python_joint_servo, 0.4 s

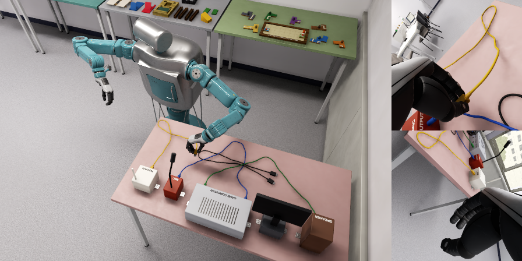R joints 111 72 -80 140 85 -60 -4, 446 -192 133, 32 -11 -94, 34 94 1, 30, tips 15 24 124, 21 69 126, 5 69 125. L joints 48 71 -11 94 105 -91 -62, 490 415 94, 11 4 -99, -26 97 1, 9, tips 15 -36 124, 20 -60 125, 4 -59 125. Torso joints 163. Base. Camera 1227 825 1286, -55 -31 -77, -47 88 -1
right.servo_j([1.934, 1.255, -1.401, 2.437, 1.485, -1.050, -0.076])
right.gripper.move(0.030)
right.move_thumb(0.015, 0.024, 0.124)
right.move_index(0.021, 0.069, 0.126)
right.move_middle(0.005, 0.069, 0.125)
left.servo_j([0.845, 1.233, -0.193, 1.642, 1.834, -1.597, -1.087])
left.gripper.move(0.009)
left.move_thumb(0.015, -0.036, 0.124)
left.move_index(0.020, -0.060, 0.125)
left.move_middle(0.004, -0.059, 0.125)
torso.move(0.163)
base.move(0.000, 0.000, 0.000)

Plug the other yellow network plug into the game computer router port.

right.gripper.move(0.029)
right.move_thumb(0.016, 0.024, 0.124)
right.move_index(0.021, 0.070, 0.125)
right.move_middle(0.004, 0.069, 0.125)
left.servo_j([0.846, 1.232, -0.193, 1.642, 1.834, -1.597, -1.086])
left.gripper.move(0.000)
left.move_thumb(0.016, -0.059, 0.115)
left.move_index(0.020, -0.046, 0.119)
left.move_middle(0.004, -0.050, 0.121)
base.move(0.010, 0.110, -0.055)
